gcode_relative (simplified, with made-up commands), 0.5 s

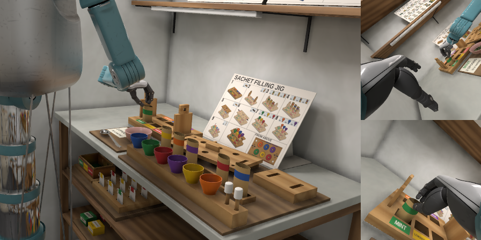R 501 -250 124, 43 -21 -88, 67 -57 47, 13, tips 15 33 124, 21 61 125, 4 61 125. L 464 101 231, 27 -44 -86, -45 73 -51, 96, tips 15 12 123, 21 -106 124, 4 -106 125. Base. Camera -1029 -821 495, 93 25 -26, 28 -96 7

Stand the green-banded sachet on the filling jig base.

T1 G91 G1 X-0.3 Y0.2 Z8.5 A0.2 B0.2 C0.0 S12.2
